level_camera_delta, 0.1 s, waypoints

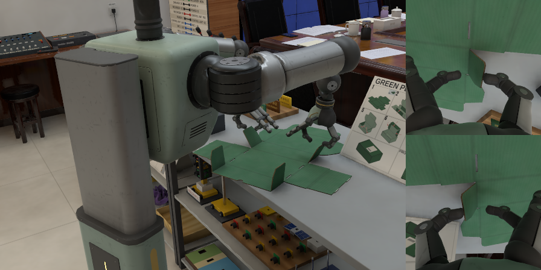R 352 673 1472, -11 99 9, -76 -14 63, 38, tips 0 -26 125, 23 103 129, 0 29 130, -23 103 129. L 137 675 1649, 12 99 -9, -76 15 64, 37, tips 0 26 125, 23 -103 129, 0 -29 130, -23 -103 129. Base. Camera 738, -3 38 92, 100 7 0

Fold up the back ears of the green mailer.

R522515481500501501501t500498504i500499500m500499500r500499500 L479514518499501499501t500502504i500501500m500500501r500501500 B500500500
